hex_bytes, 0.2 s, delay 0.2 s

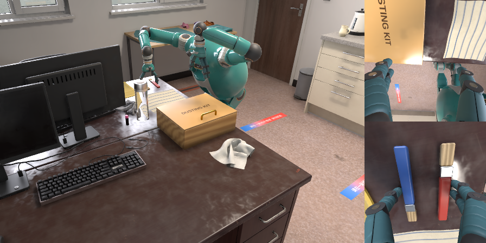R -239 792 1902, 0 100 0, 88 0 47, 100, tips 0 -57 148, 12 60 149, -12 60 149. L 95 551 1487, 0 100 0, -56 0 83, 126, tips 0 75 145, 12 -74 147, -12 -74 147. Base. Camera 810, 0 51 86, 100 -1 0

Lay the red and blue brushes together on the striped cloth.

8028017EE80080080021F8007717E580085E7E680085E7E6800800800800800800000800800800800800800800800800800800800
